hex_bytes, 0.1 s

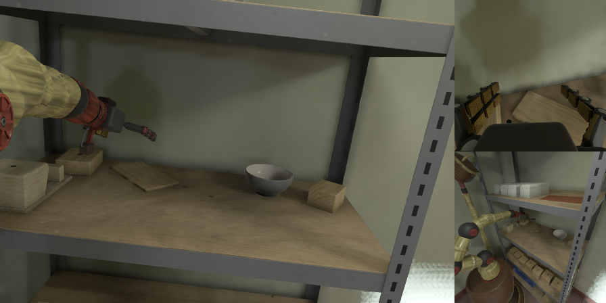R -244 234 898, 23 44 87, 97 0 -25, 132. Camera 345, 3 27 96, 99 -10 0

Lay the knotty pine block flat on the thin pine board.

7F07C67DF7FF7D07FC002
